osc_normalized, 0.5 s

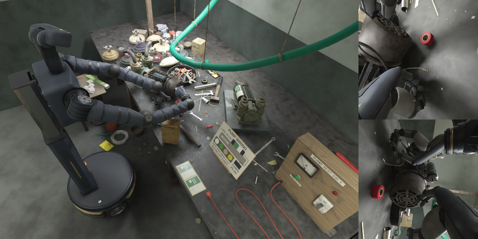R 740 -104 881, 74 49 -46, -43 87 25, 56, tips 15 11 124, 24 82 126, 7 82 125, -10 41 66, -22 39 60. L 564 -21 797, -38 18 -91, -86 -43 27, 16, tips 14 -31 124, 24 -60 125, 5 -64 125, -10 -43 56, -22 -42 51. Base. Camera 34 -1117 1932, 37 57 -73, 83 -55 0

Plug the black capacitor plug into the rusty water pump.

[-0.002, 0.000, 0.002, 0.000, 0.000, 0.000, -0.18, 0.000, 0.000, 0.000, 0.000, 0.000, 0.000, 0.000, 0.000, 0.000, 0.000, 0.000, 0.000, 0.000, 0.000, 0.000, 0.063, 0.077, 0.071, 0.381, -0.035, -0.299, 0.97, 0.000, 0.000, 0.000, 0.000, 0.000, 0.000, 0.000, 0.000, 0.000, 0.000, 0.000, 0.000, 0.000, 0.000, 0.000, 0.000, 0.000, 0.000]
